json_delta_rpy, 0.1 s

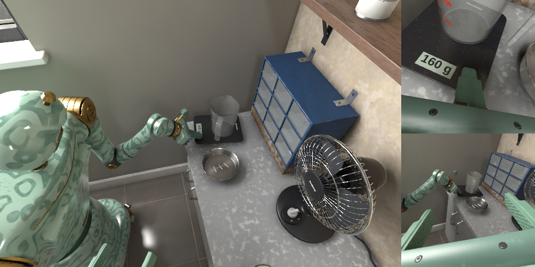R 436 -174 967, 28 94 -17, 89 -20 41, 110. L 570 353 673, 74 24 -63, 31 -95 0, 0. Camera 586 -260 1474, -1 62 -79, 100 1 0

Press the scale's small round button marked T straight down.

{"left": {"position": {"x": -0.2, "y": -0.1, "z": 8.9}, "grip": 0.14}}
